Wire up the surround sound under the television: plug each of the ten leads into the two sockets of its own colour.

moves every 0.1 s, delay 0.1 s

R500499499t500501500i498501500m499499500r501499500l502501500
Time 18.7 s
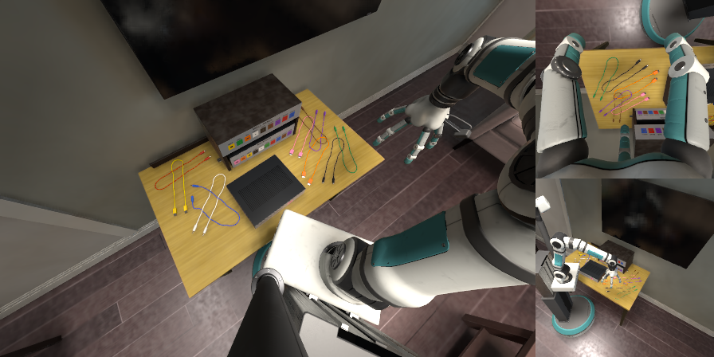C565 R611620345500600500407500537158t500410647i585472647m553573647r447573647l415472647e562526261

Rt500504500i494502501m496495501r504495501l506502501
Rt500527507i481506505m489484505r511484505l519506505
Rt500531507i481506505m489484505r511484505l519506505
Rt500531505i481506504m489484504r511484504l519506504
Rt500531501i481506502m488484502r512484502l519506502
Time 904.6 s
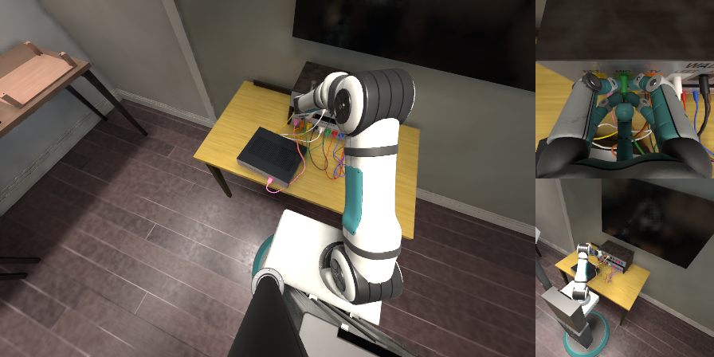C565 R549670428526570567534558426020t500478647i522493647m507508642r512483593l487495643e544556312

Rm505507503l494498502
Rm503504504l498500503
Rm501502503
Rm500500503
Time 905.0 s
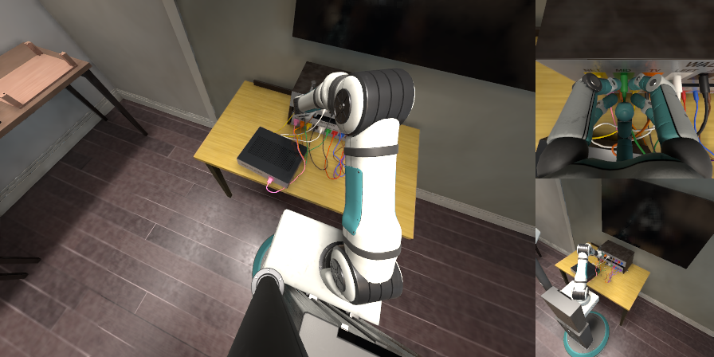C565 R549670428526570567534558426025t500478647i522493647m511515645r512483593l481493645e544556312

hold
Rl501500501
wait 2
R501495498
R500491497
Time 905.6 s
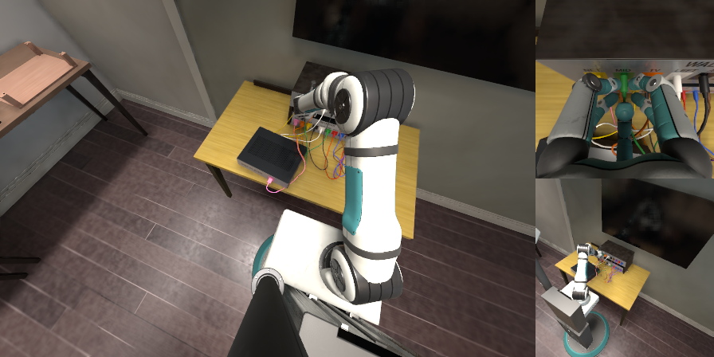C565 R549670428526570566534558426025t500478647i522493647m511514647r512483593l482494647e544556312

R499488495
R498485494
R498478491
R497471488
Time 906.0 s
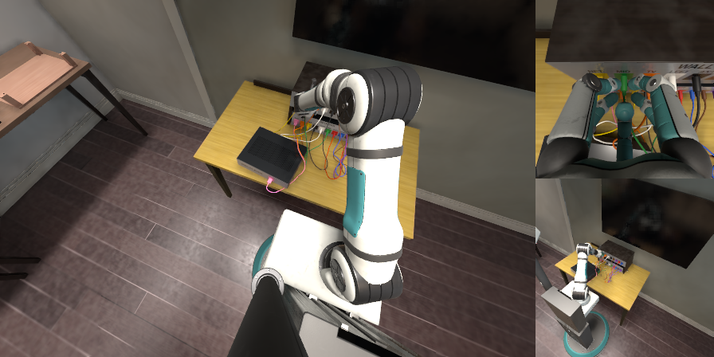C565 R549664426526570567534558426025t500478647i521493647m511515647r512483593l482494647e544551308

R494466483
R492462479
R491460475
R490460473
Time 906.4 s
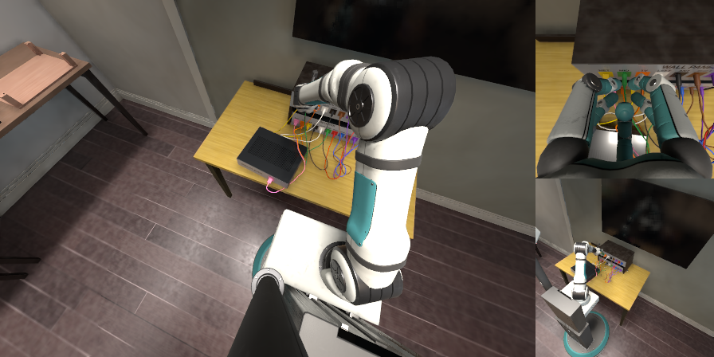C565 R546649419526570567534558426025t500478647i521493647m511515647r512483593l482494647e544541296

R490462472
R490465473
R492472478
R495480484
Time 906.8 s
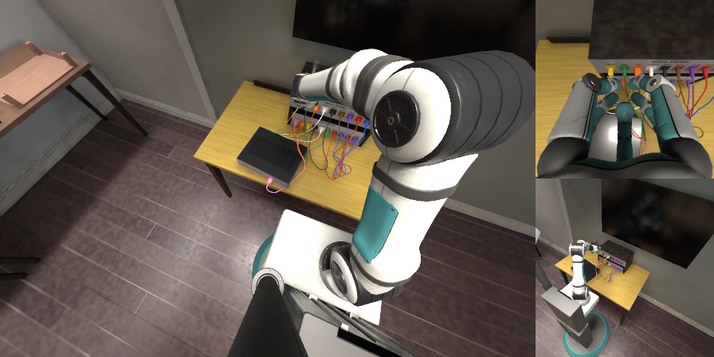C565 R541633408526570567534558426025t500478647i521493647m511515647r512483593l482494647e545533282

R498490491
hold
hold
hold
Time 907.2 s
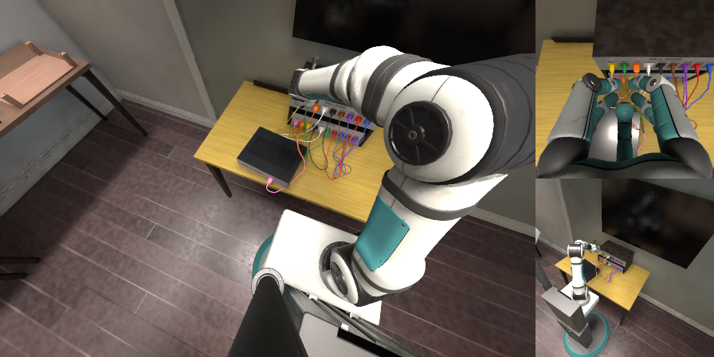C565 R540630405526570567534558426025t500478647i521493647m511515647r512483593l482494647e545532280

Rt500488500i508498499m504507500l492498500
Rt500484500
Ri508498499m504507499l492498499
Ri510496500m505506499l492497499
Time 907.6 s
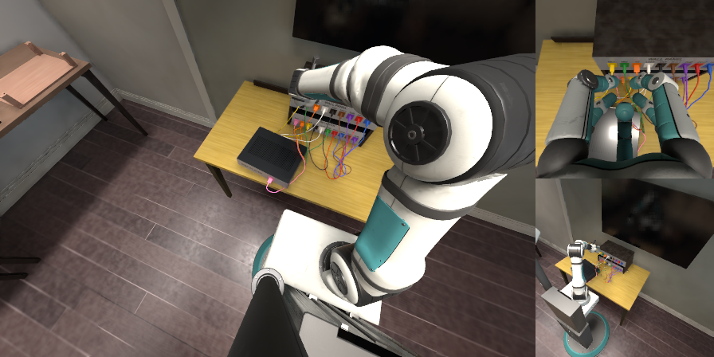C565 R540630405526570567534558426037t500466647i527491646m514520647r512483593l477493647e545532280

Ri509497501m506507500l491497500
Rm507509501l490496501
Rm506508501l492497501
hold
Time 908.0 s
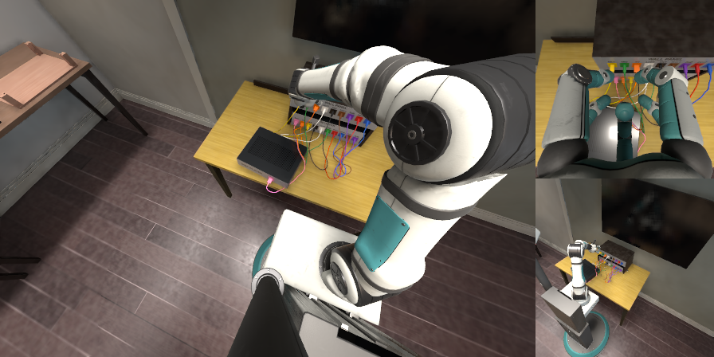C565 R540630405526570567534558426046t500462647i536488647m520528647r512483593l467489647e545532280

hold
hold
hold
hold
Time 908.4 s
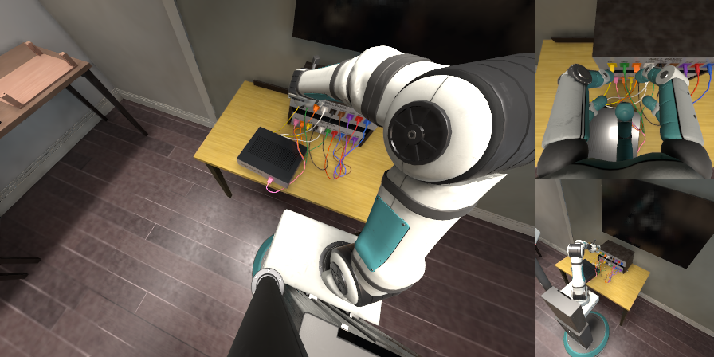C565 R540630405526570567534558426050t500462647i537488647m523531647r512483593l464488647e545532280

hold
hold
hold
hold
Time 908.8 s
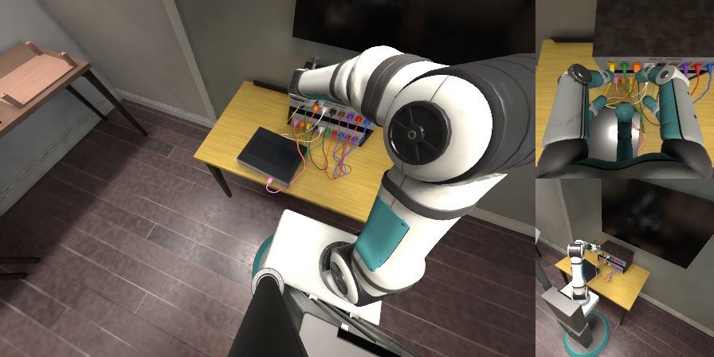C565 R540630405526570567534558426050t500462647i537488647m523531647r512483593l464488647e545532280

hold
hold
hold
hold
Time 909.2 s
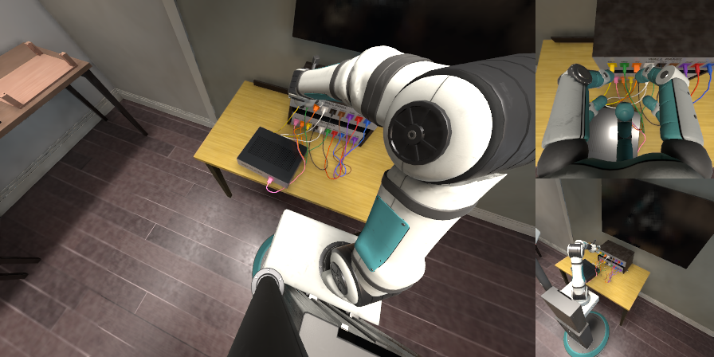C565 R540630405526570567534558426050t500462647i537488647m523531647r512483593l464488647e545532280

done
